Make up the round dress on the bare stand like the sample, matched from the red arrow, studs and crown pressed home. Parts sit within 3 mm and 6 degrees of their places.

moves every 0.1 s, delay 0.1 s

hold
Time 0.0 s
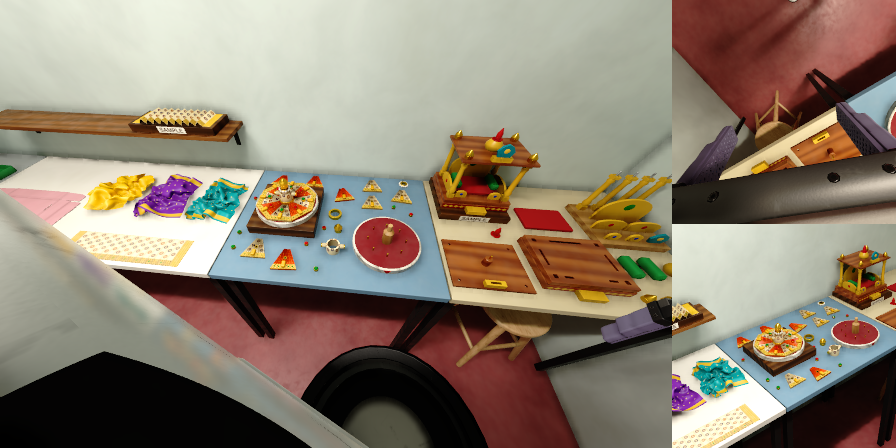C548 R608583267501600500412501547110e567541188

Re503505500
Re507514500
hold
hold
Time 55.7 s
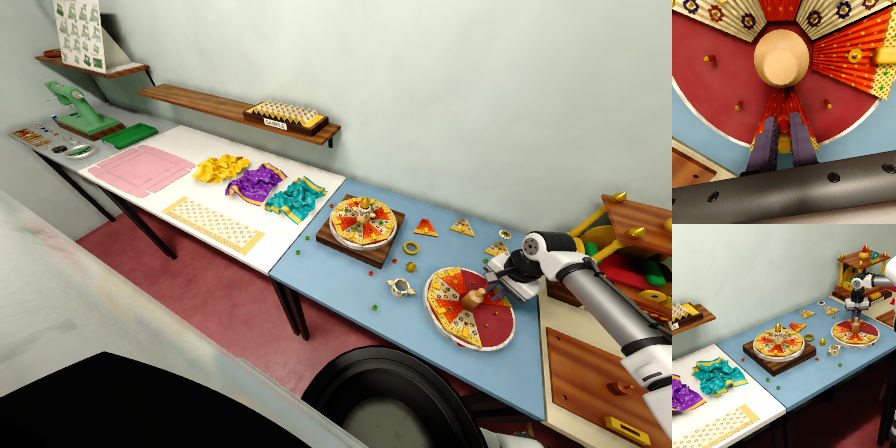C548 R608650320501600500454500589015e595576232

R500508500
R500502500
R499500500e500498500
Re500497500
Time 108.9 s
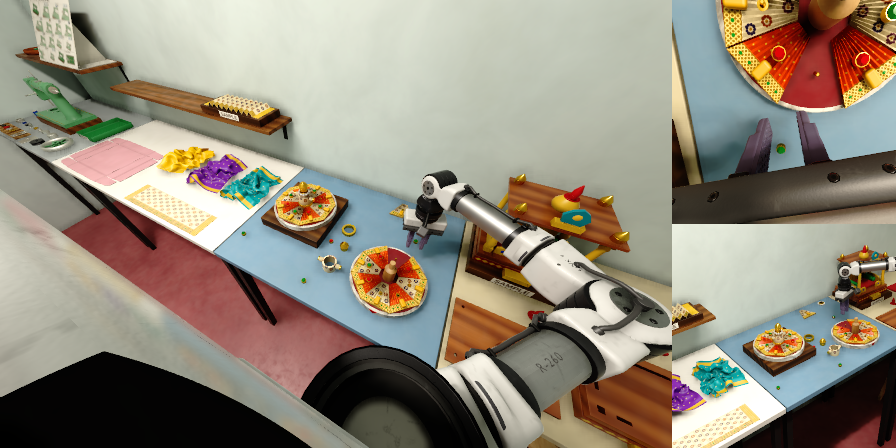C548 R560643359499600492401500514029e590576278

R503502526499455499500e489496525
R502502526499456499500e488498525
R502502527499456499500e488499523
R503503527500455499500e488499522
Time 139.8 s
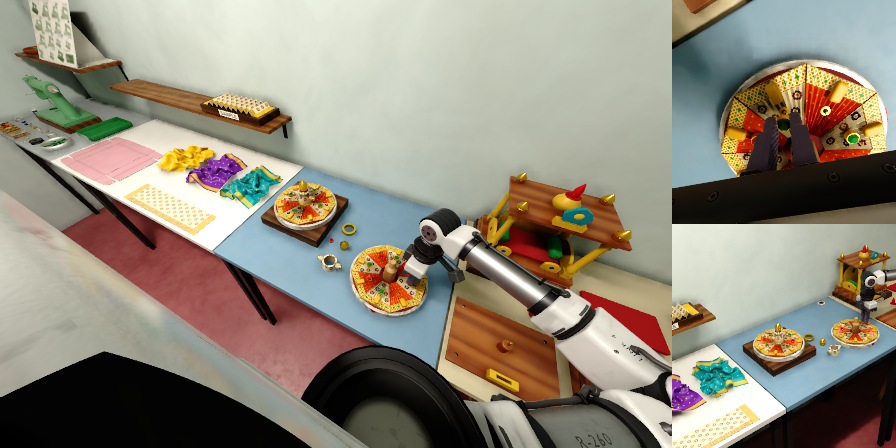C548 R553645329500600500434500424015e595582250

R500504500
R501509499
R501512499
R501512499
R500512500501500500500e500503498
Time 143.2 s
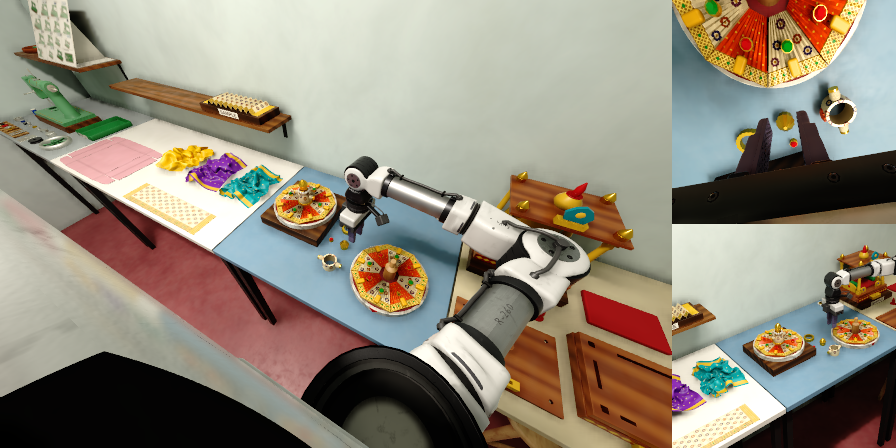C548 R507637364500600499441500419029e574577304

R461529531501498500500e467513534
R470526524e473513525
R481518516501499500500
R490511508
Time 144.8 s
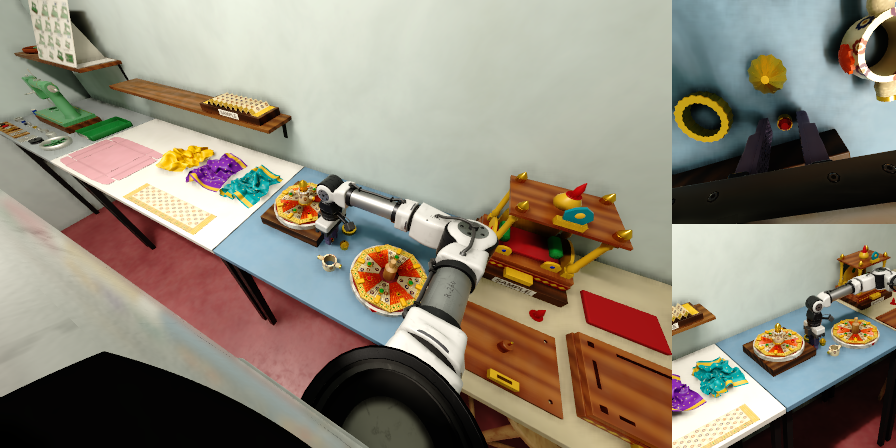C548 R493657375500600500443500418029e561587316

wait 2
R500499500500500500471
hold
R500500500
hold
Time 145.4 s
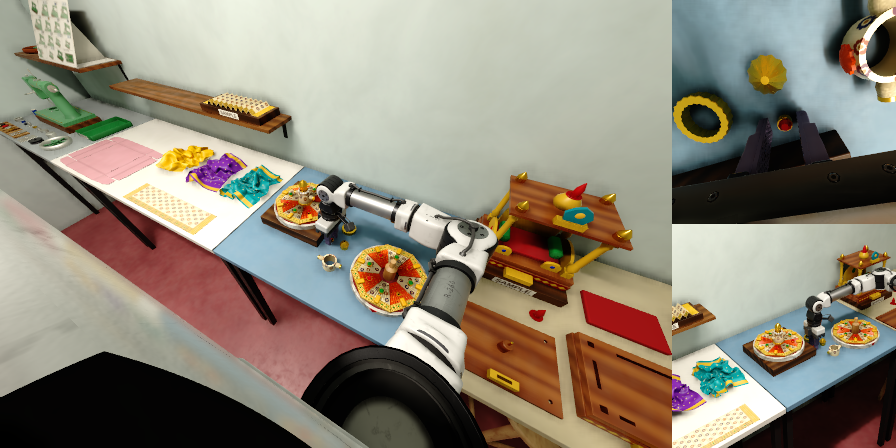C548 R493657375500600500443500418028e561587316

hold
hold
R500497500
R500490500
R500476499e501486501
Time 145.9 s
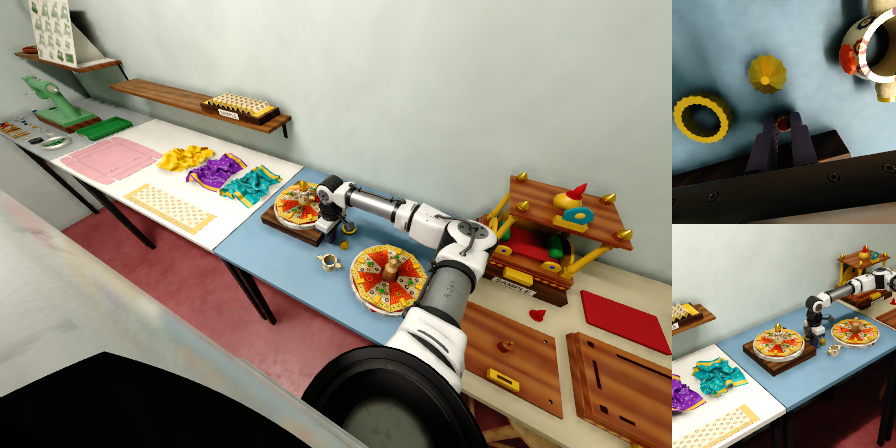C548 R493657375500600500443500418015e561587316

R500461498e502478501
R503460485500503499500e510479494
R507473461499508500500e522487482
R514486446499512500500e533492470
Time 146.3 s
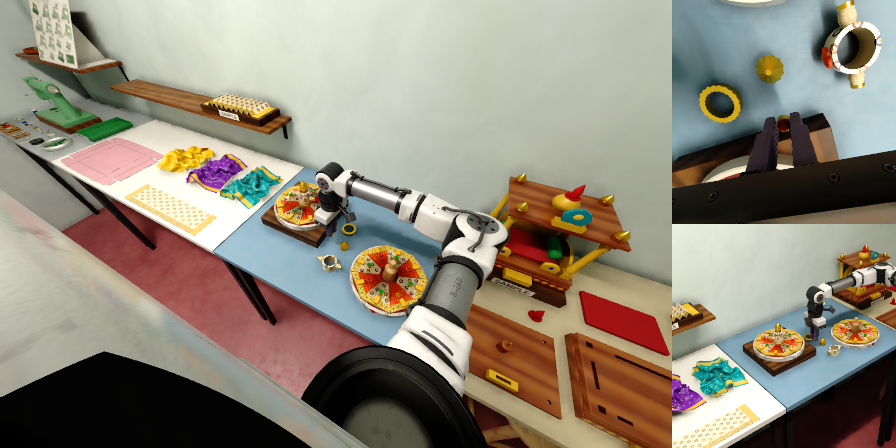C548 R494643371500600501440501420015e566580312

R519493441499513500500e536497463
R525497442499513500500e534500459
R530499445499514500500e533500454
R537502450499515500500e534501446
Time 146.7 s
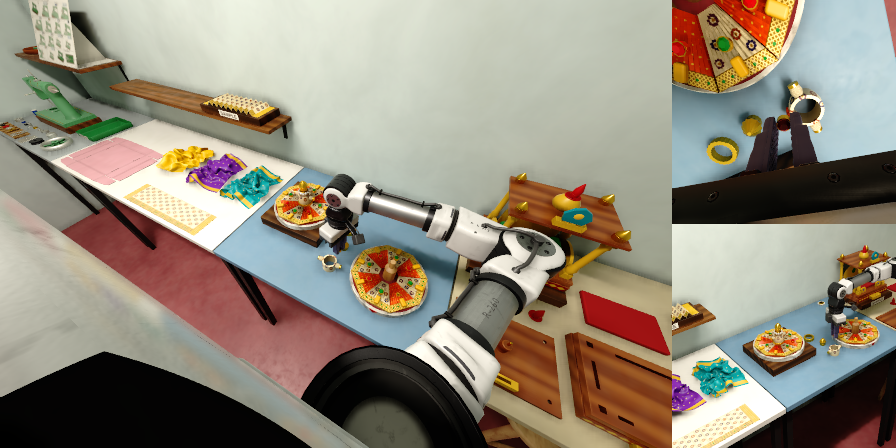C548 R501640350500600501428501430015e577579300

R543503456499515500500e532499440
R548504462499515500500
R552505468499514500500
R553507475499513500500
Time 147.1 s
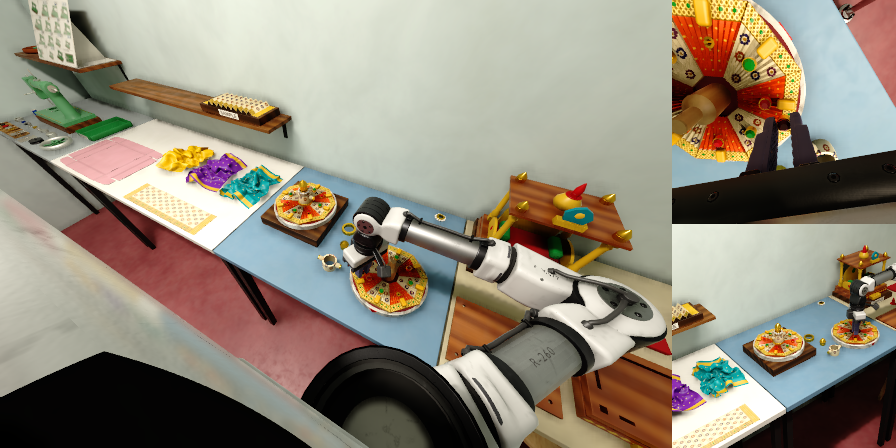C548 R522640329500600501414500450015e593578268

R551509482499511500500e510501442
R541509488500509500500e504500457
R527509493500506500500e502499473
R514507497e500501489
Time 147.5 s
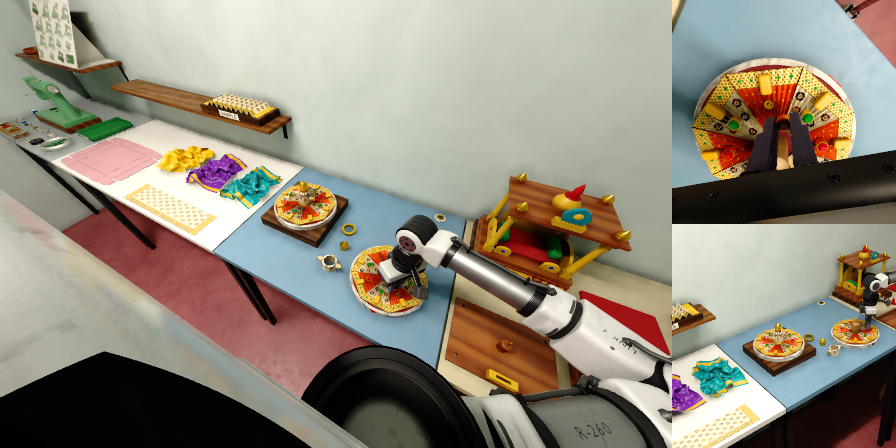C548 R541645322499600500407500463015e596580249

hold
hold
R500501500
R500501500
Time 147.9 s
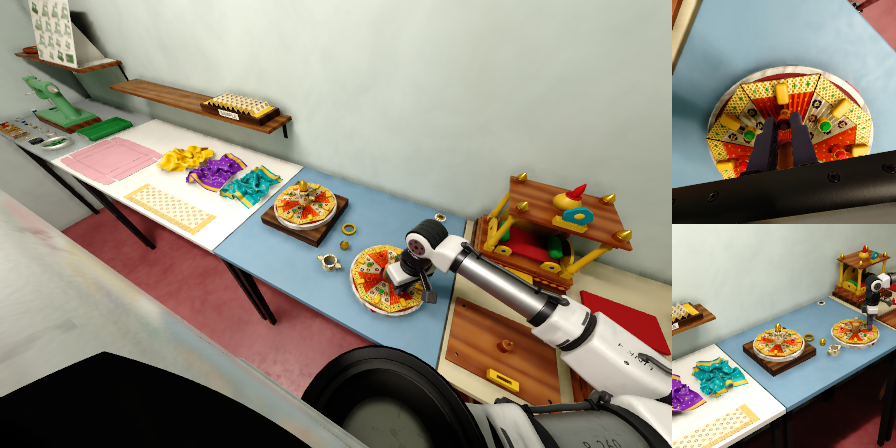C548 R543645321500600500407500464015e596579248

R500502500
R499504500
R499508500
R499511500
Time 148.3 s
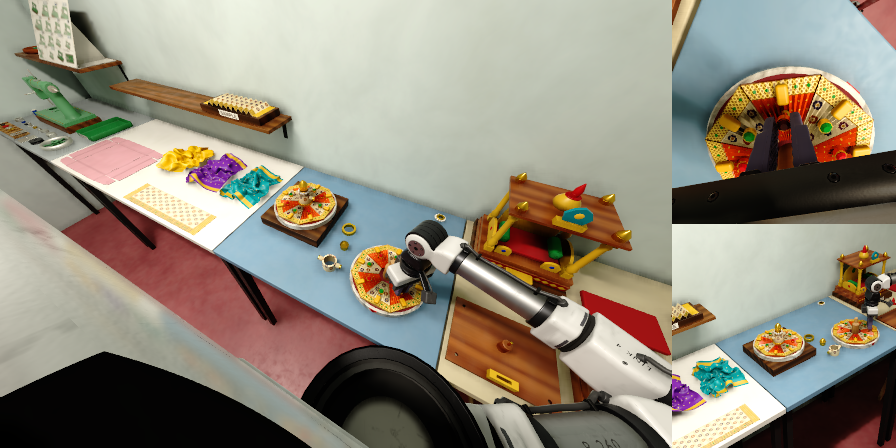C548 R543646321500600500407500464015e596580248

R500511500
R500511500
R500511500
R500514500500500500500
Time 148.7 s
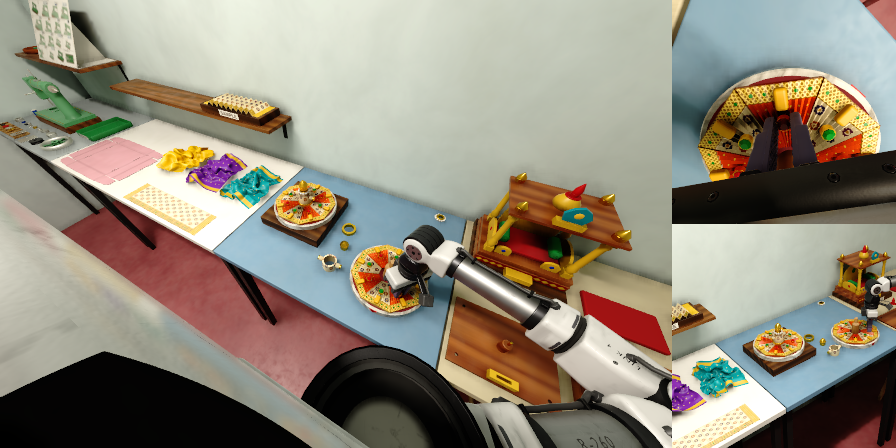C548 R543650322500600500407500464015e596582248

R500511500
R500503500
R500499500
R500498500
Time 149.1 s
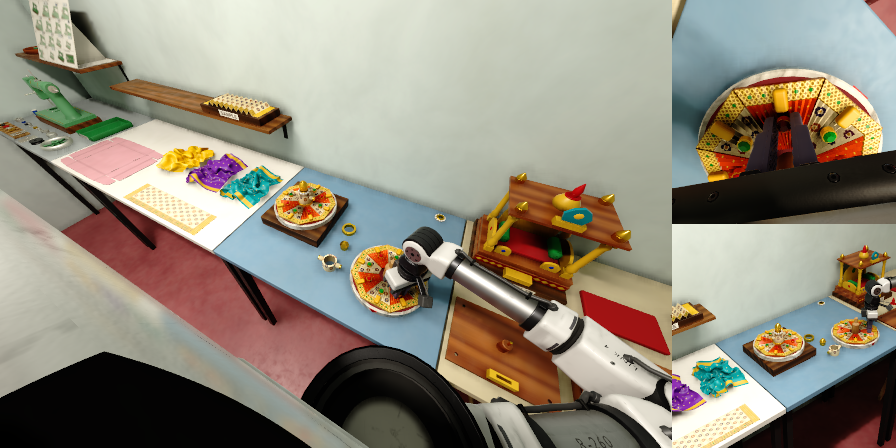C548 R543651322500600500407500464015e595583248

hold
hold
R500500500
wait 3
R500500500500500500514
hold
hold
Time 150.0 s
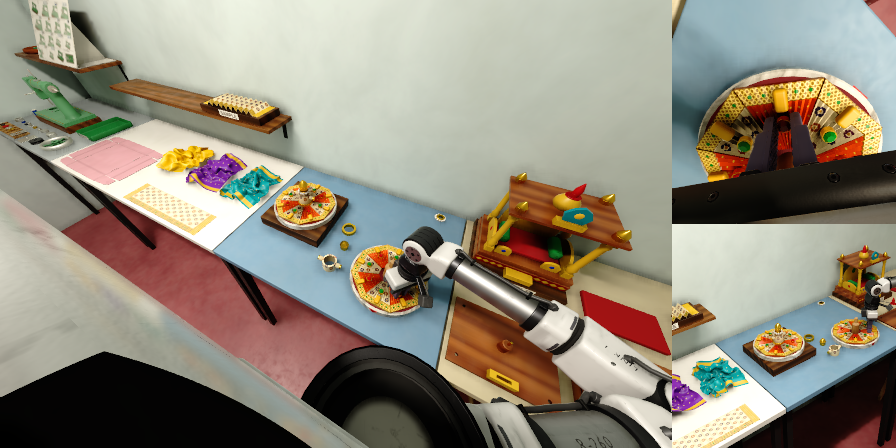C548 R543651321500600500407500464015e595583248

hold
hold
hold
R500497500
R500491500
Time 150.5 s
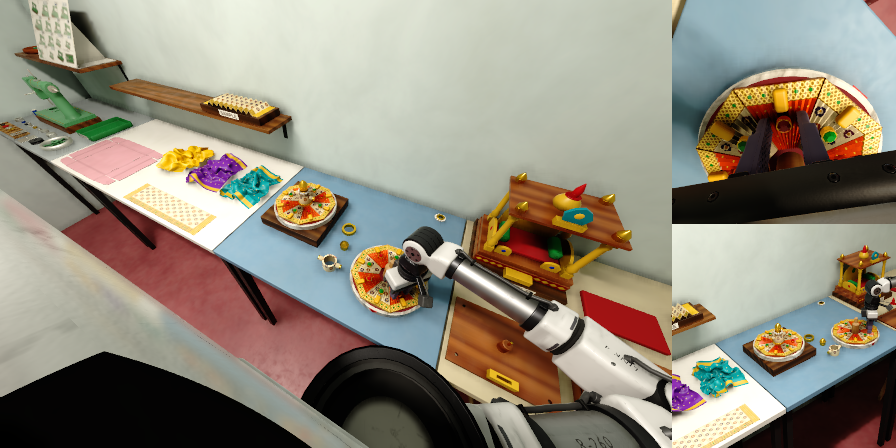C548 R543651321500600500407500464029e595583248

R500480501
R500464503
R496454509500499500500
R489452522500498500500
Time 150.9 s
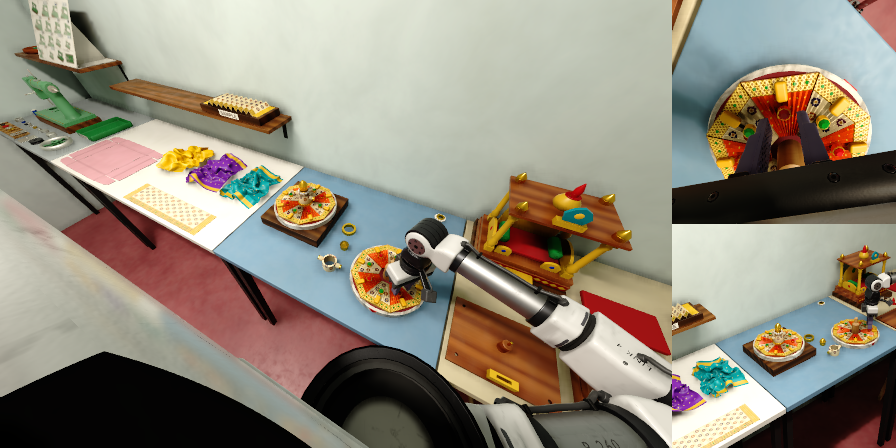C548 R543639322500600500407500464029e596577250

R482461536500497500500e495477546
R476478548499495500500e489481561
R472494555500495499500
R471507557500495500500
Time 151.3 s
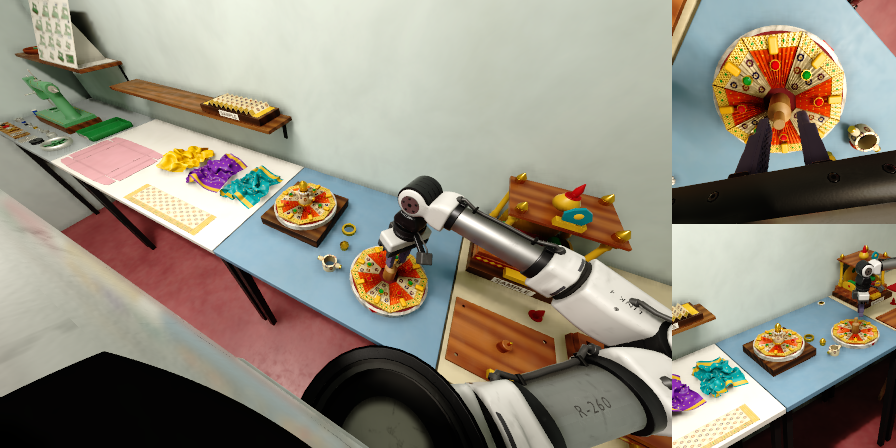C548 R534626339500600500409500459029e592570273

R472515556501495500500
R473521555501495500500e474510553
R473525554501495500500e470510551
R474527554501495500500
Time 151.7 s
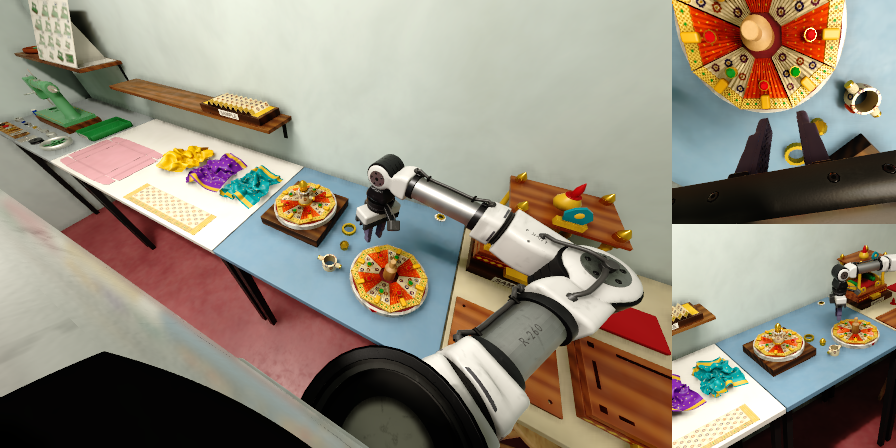C548 R524631359500600499412500453029e583572291

R475529551501495500500
R477530546501496500500
R482527537501497499500e471513528
R488521525e479508519
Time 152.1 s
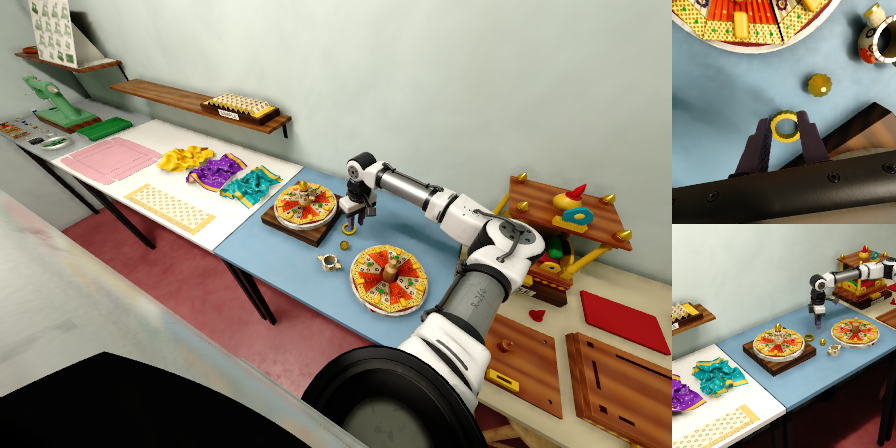C548 R512644382500600499415499447029e566580313

R494513514501499500500e490505508
R498506506
R500502502
hold
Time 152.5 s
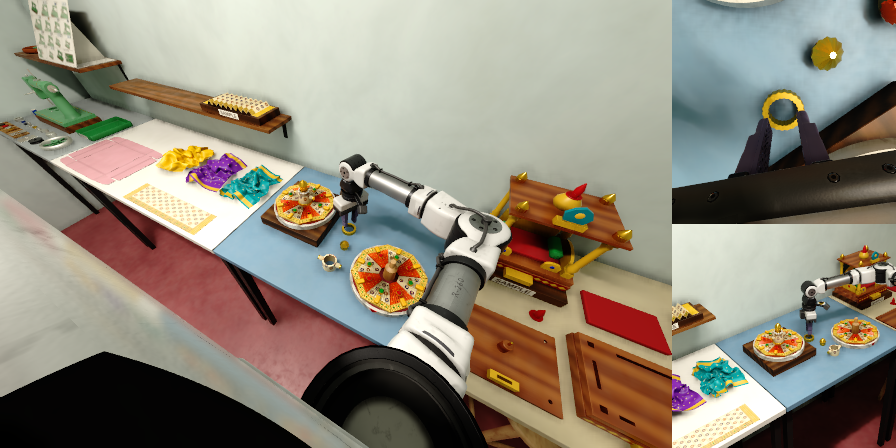C548 R509648387500600499416500446029e563581315

hold
R500502500501500500539
R500505500
R501509500
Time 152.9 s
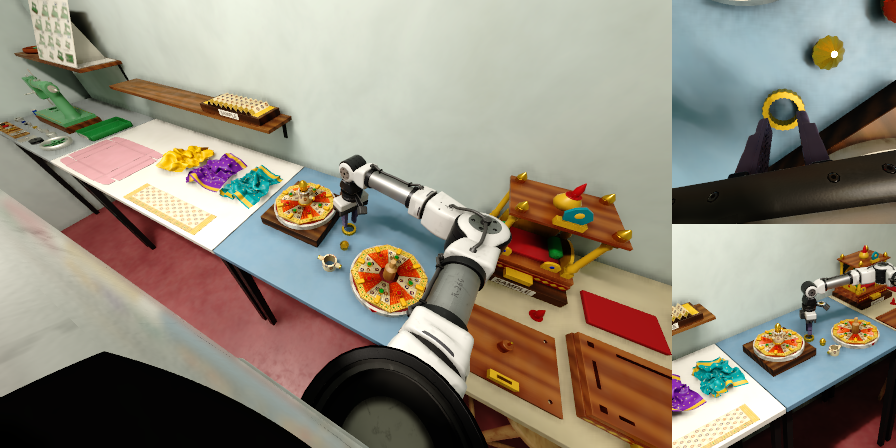C548 R509649388500600500416500446029e563582315

R501511500
R501511500
R500511500
R500509500
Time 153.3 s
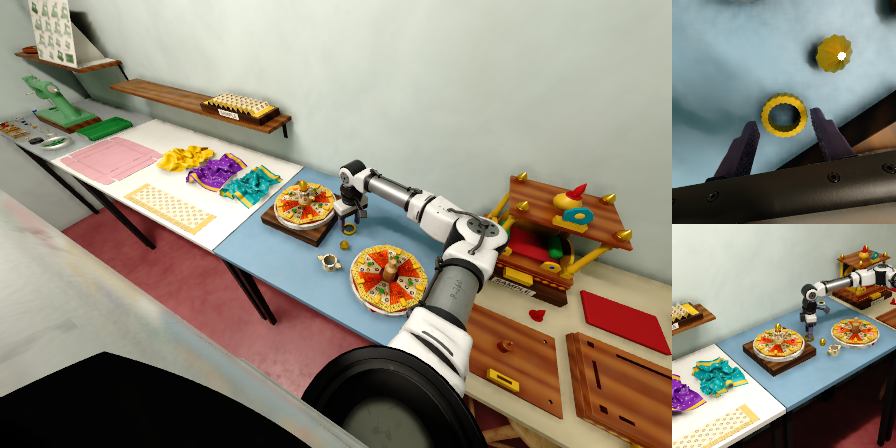C548 R509653388500600500416500446065e563584315

R499506500
R500503500
hold
hold
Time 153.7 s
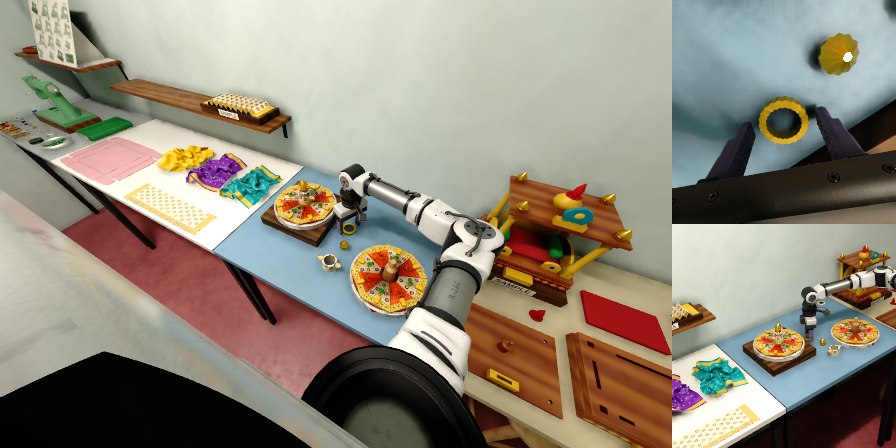C548 R509656388500600500416500446068e563586315

hold
R500500500500500500460
R500500500500500500460
R500500500500500500460
hold
R500500500500500500460
R500500500500500500460
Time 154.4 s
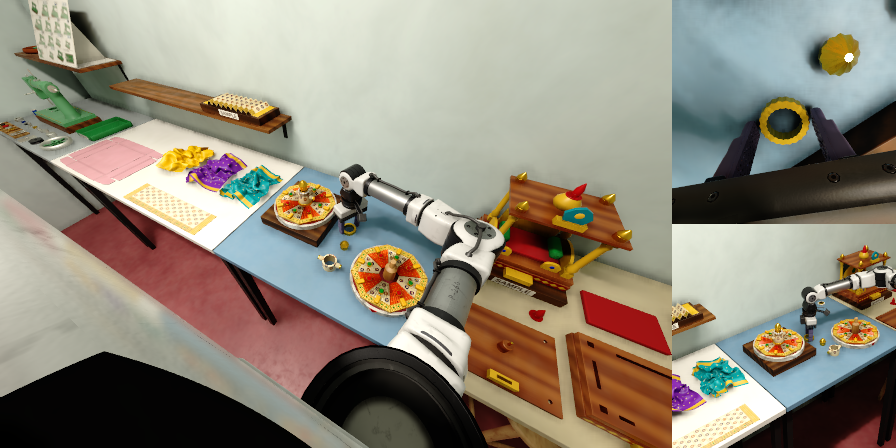C548 R509656388500600500416500446051e563586315

R500500500500500500490
R500500500500500500490
R500496500500500500490
R500490499
R503480494e506487497
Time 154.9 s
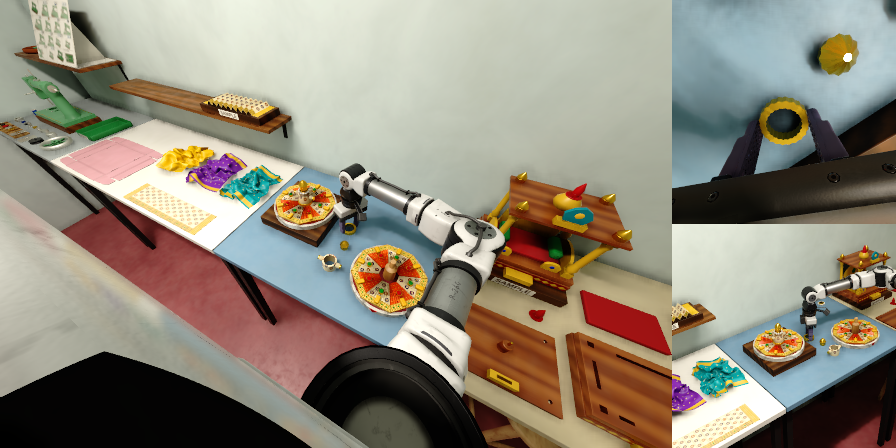C548 R509655387500600500416500446050e563585315

R508469487499499500500e512481492
R514463476e522480481
R520462465499499500500e529481472
R525465458500499500500e533482465
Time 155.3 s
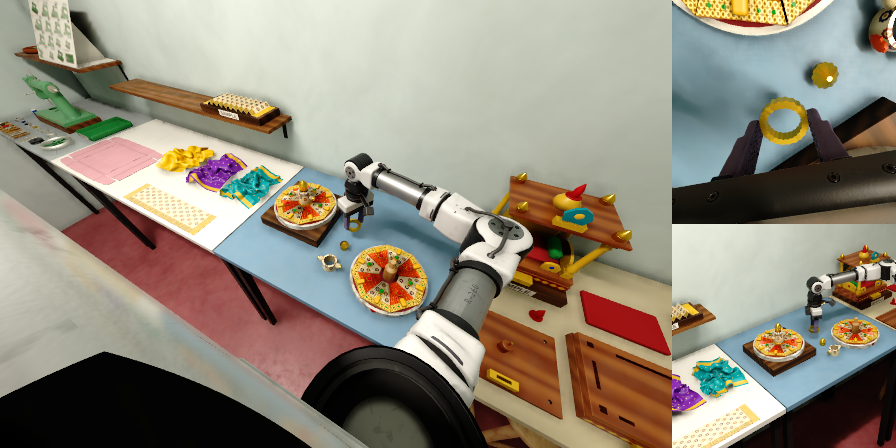C548 R514642380500600500417500445050e568579311

R526471454499499500500
R528475451499498500500
R528479449e530488450
R530483448499498500500e526488448
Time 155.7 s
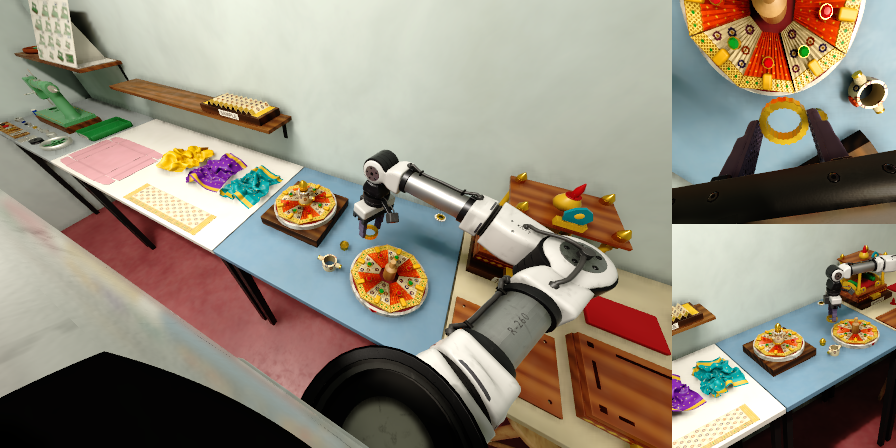C548 R525629360500600501418501443050e582573294

R530488448e523492445
R526500455499498500500
R519516467
R511525481
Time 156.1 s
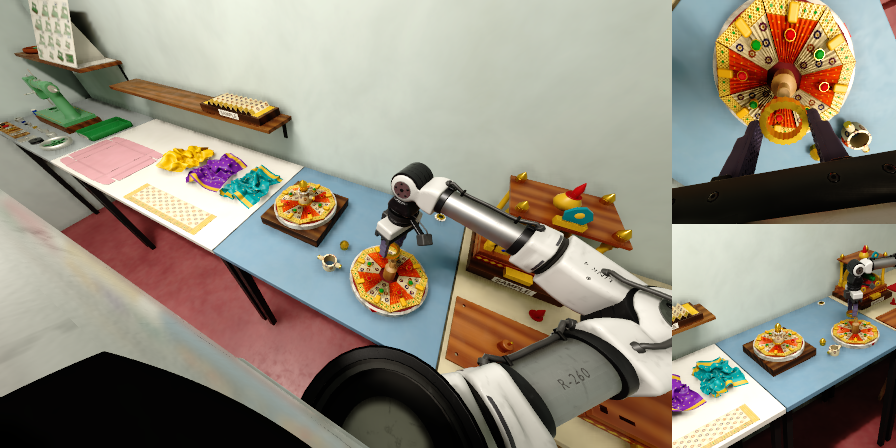C548 R538628339500600501419501441050e593571268

R504522492
R500514498
R500506500
hold
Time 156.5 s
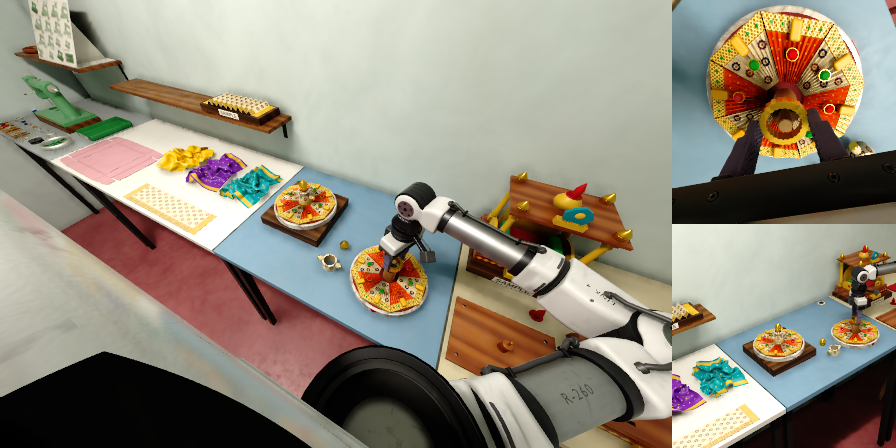C548 R539634337501600500419500441050e594574266

R500500500
hold
R500502500
R500505500500500501500
R500509500
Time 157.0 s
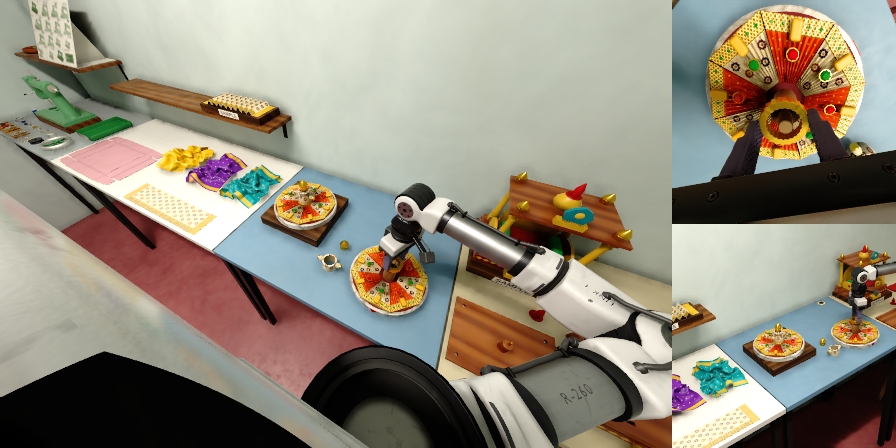C548 R539635337500600500419500441050e594575265

R500513500
R500516499
R500517500e500504500
R500523500e499508501
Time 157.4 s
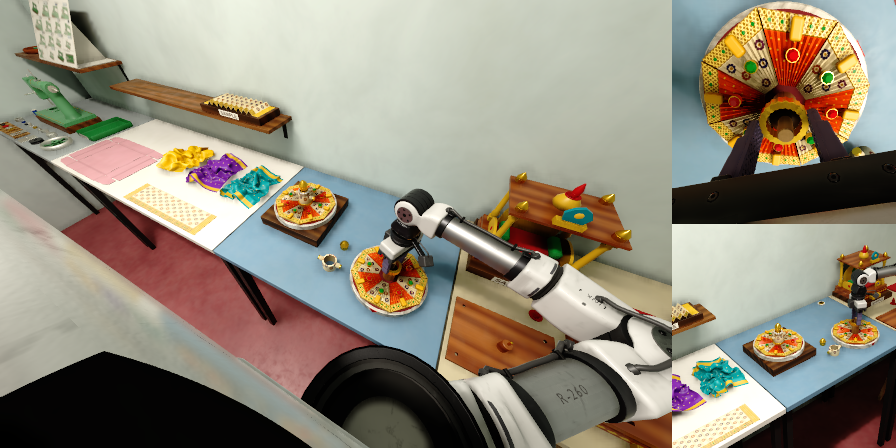C548 R539640337499600500419499441050e594578266

R500518500e499507501
R500514500e499507501
R500513500
R500511500
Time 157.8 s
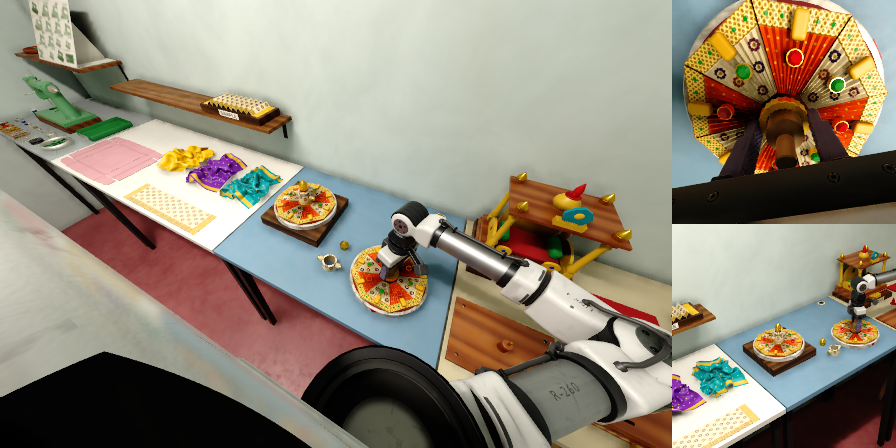C548 R539648337500600500419500441050e593581266

R500507500
R500503500
R500501500
hold
hold
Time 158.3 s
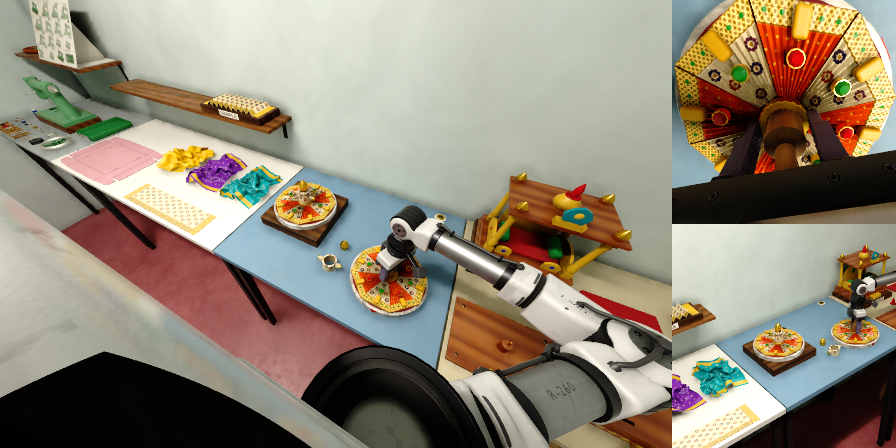C548 R539650337500600501419500441050e593583265

R500501500500500500540
R500501500500500500540
R500501500500500500540
R500501500499500500540
R500501500499500500540
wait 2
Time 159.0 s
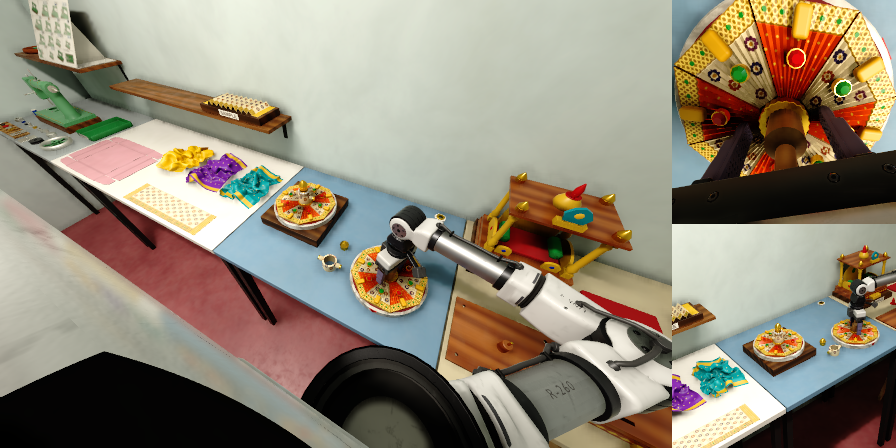C548 R539651337500600500419500441082e593583266

hold
R500495500
R500487500
R496479504500503500500
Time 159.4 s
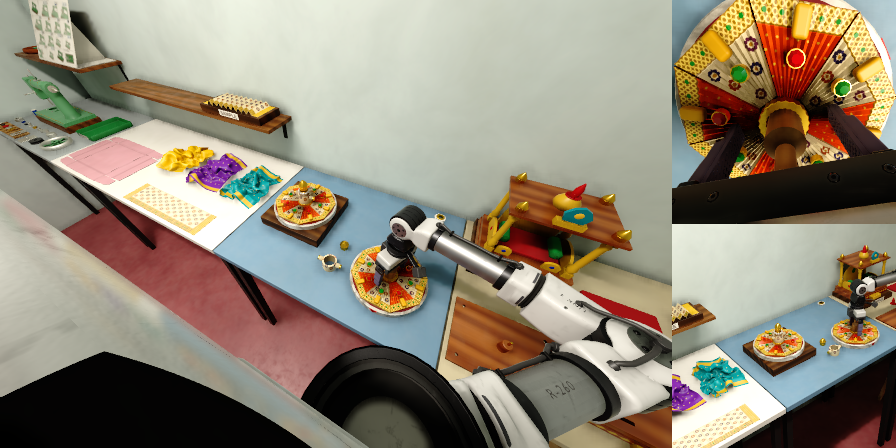C548 R539649337500600500419500441093e593582266

R488473511500510500500
R476476517500518500500e492490530
R465487522500526500500e486495542
R457497523500531500500e483501545
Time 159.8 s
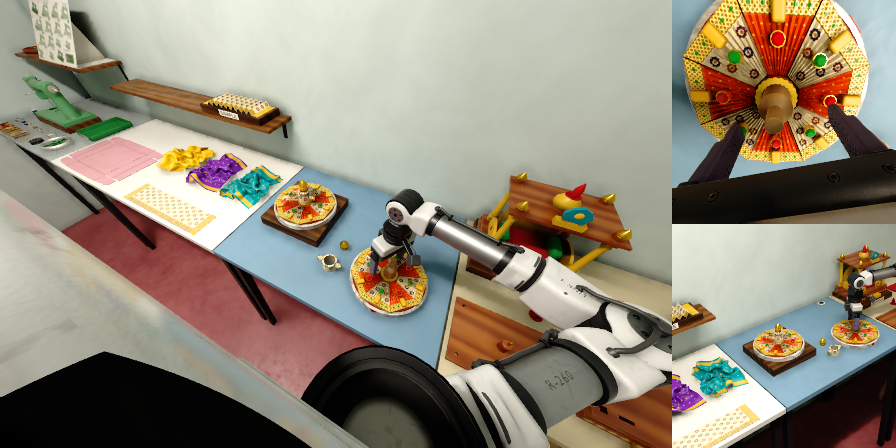C548 R533640341500600500412500453093e592578272

R454502520500533500500e479504546
R452505514500533500500
R451506508500534500500
R452507503500532500500
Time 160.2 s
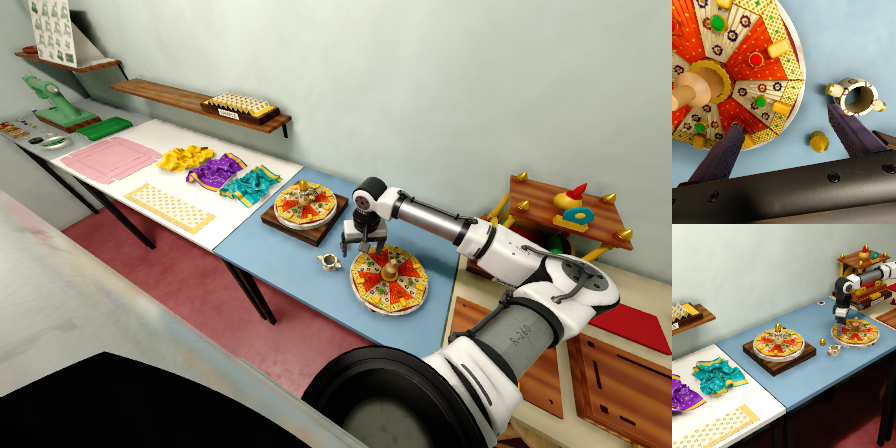C548 R514640349500600500400500498093e583579291

R455509498500529500500
R464509496500523500500e482507522
R476508496500516500500
R487505497500509500500
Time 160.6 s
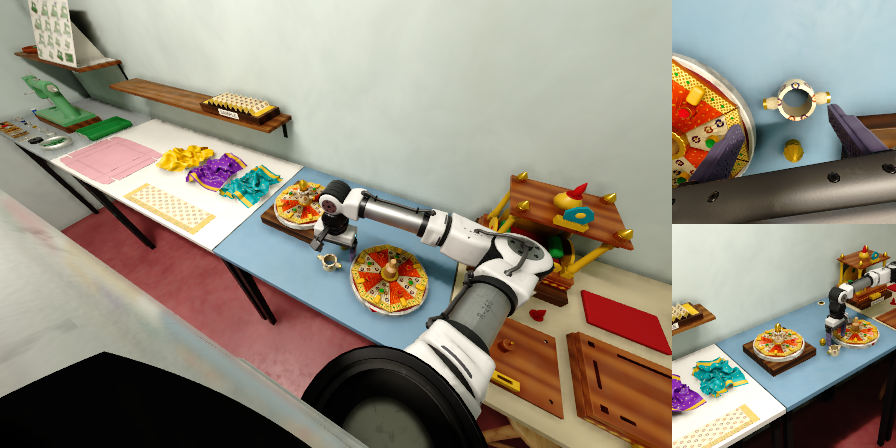C548 R495643349500600500408500539093e574583304

R495503499
hold
hold
hold
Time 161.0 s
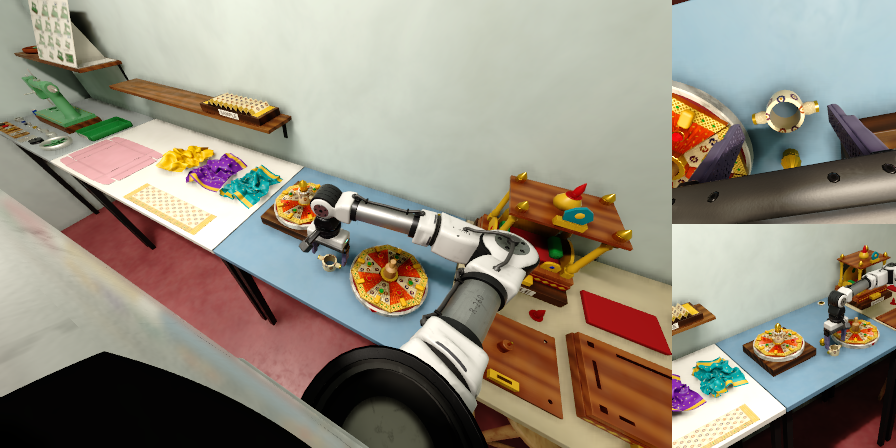C548 R492645349500600500411500546093e572585306

R500506501500500500503
R500513502
R500518502
R500520501
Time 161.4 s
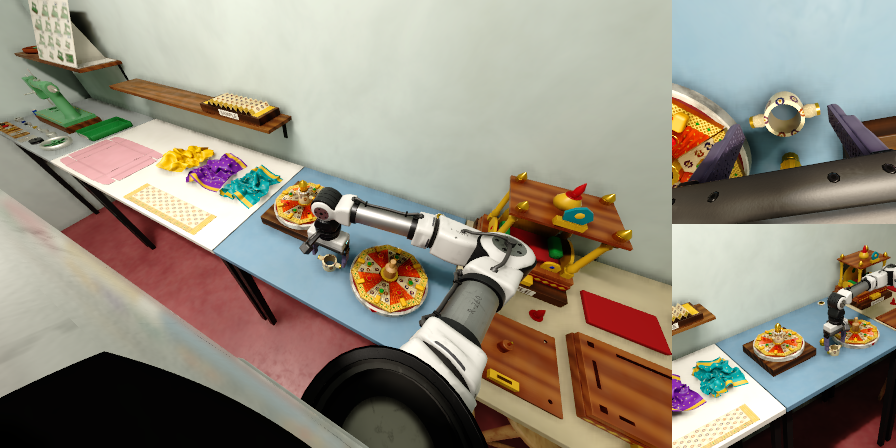C548 R492650350500600500411501546096e571587306

R500517500
R500511500
hold
R500501500
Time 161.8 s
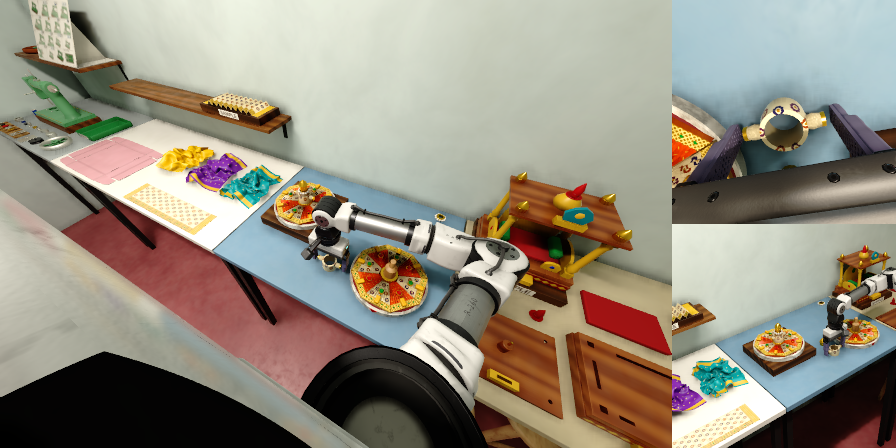C548 R492655349500600500411501546096e571590306

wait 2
R500500500500500501460
R500500500500500501460
R500500500500500500460
hold
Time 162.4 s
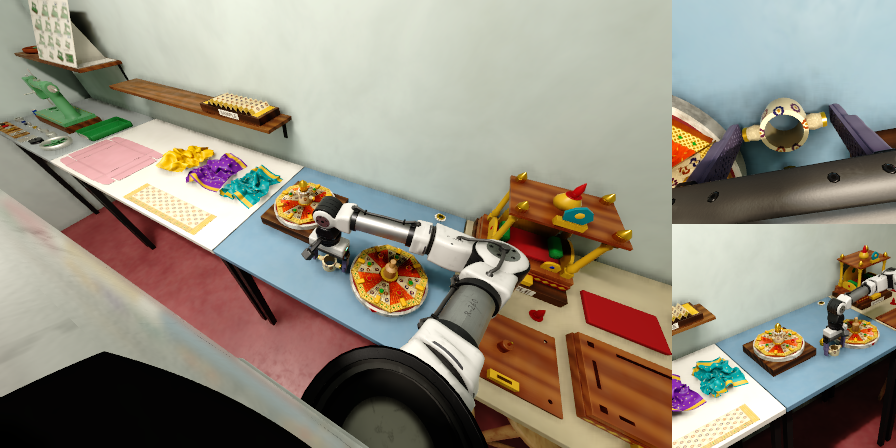C548 R492655350500600500411500546096e571590306

R500500500500500500460
R500500500500500500490
R500496500500500500490e500495501
R500489500500500500490e501491501
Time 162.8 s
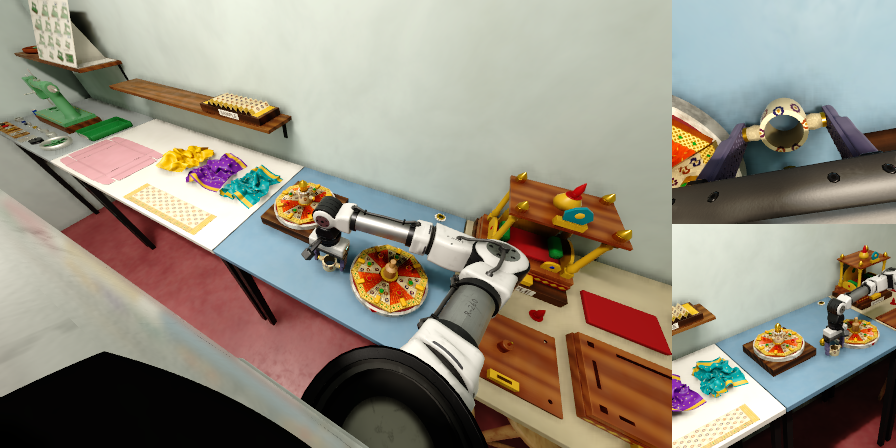C548 R492655350500600500411500546082e571590306

R502481499501495500500e503488499
R507474498500487500500e507483496
R513471497500477500500
R518474495500467500500
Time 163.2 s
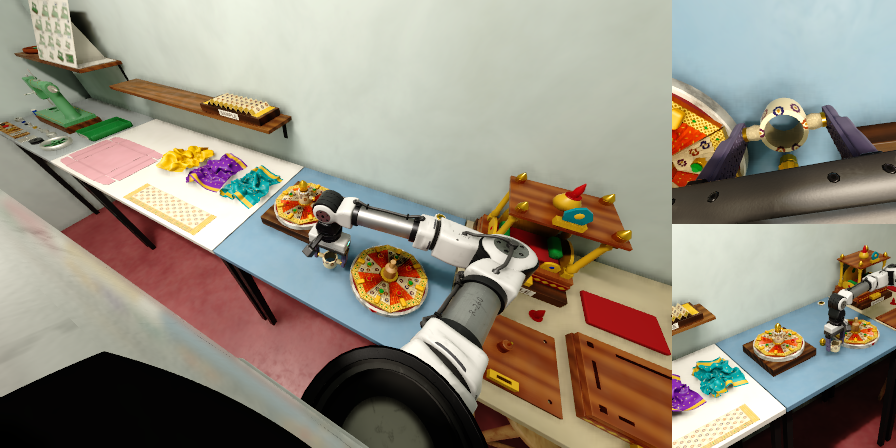C548 R493647349500600500408500538082e573585305

R521478494500461500500
R522481495500459500500e515485482
R522482495500458500500e514486482
R522483494500457500500e511488483
